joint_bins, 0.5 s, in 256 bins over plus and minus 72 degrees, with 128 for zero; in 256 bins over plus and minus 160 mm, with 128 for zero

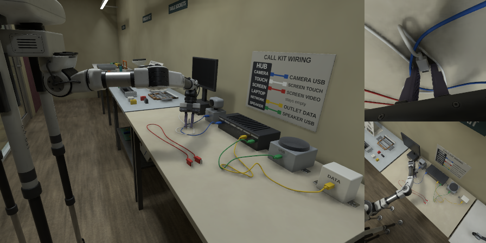R joints 14 94 -106 71 94 -99 167, 789 133 17, -15 -37 -91, 93 -36 -1, 21. Torso joints 608. Base. Camera 489 -893 425, 23 91 -34, 97 -24 2

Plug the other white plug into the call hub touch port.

125 127 129 124 128 127 127 19 128 128 128 128
